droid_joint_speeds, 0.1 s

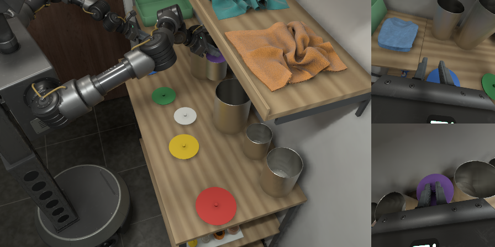R joints 106 14 -108 71 -75 -33 -7, 770 -235 292, 71 -36 -61, -45 -89 0, 13. L joints 86 43 -109 100 -20 -32 -72, 689 221 133, 74 -28 -61, -35 -94 0, 29. Torso joints 759. Camera 12 -1069 1207, 36 51 -78, 81 -59 -1

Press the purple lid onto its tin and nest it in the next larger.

[0.64, 0.17, -0.47, 1.12, -0.17, 0.39, 0.89, 1.00, -0.01, -0.03, 0.00, -0.04, -0.01, 0.02, 0.01, 0.74, 0.001]
